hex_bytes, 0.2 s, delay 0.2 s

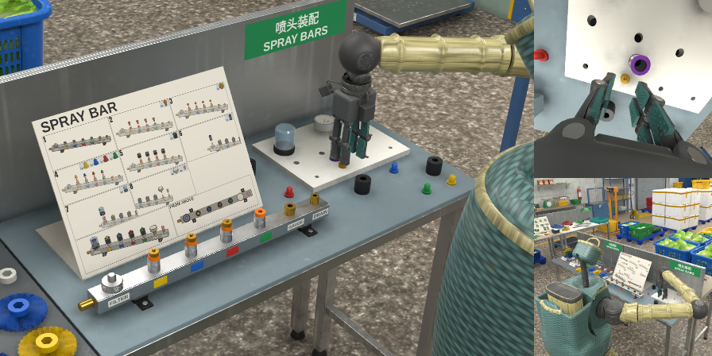R 223 986 1676, 0 100 0, 78 0 62, 36. Base. Camera 1050, 2 54 84, 100 -4 0

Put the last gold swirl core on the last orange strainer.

8007F88B7800800800AEA800800800
